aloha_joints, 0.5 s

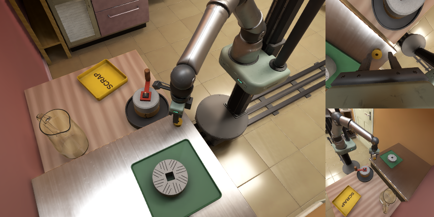R joints -8 36 22 78 -15 68 -104, 594 221 189, 2 -1 -100, -70 -71 -1, 49. Torso joints 526. Base. Camera 858 595 944, -25 -48 -84, -88 48 0
[-0.144, 0.628, 0.380, 1.367, -0.259, 1.179, -1.813, 0.44, 0.526, 0.000, 0.000, 0.000]

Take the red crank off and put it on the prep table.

[-0.004, 0.339, 0.379, 1.695, -0.370, 0.956, -2.035, 0.42, 0.526, 0.000, 0.000, 0.000]
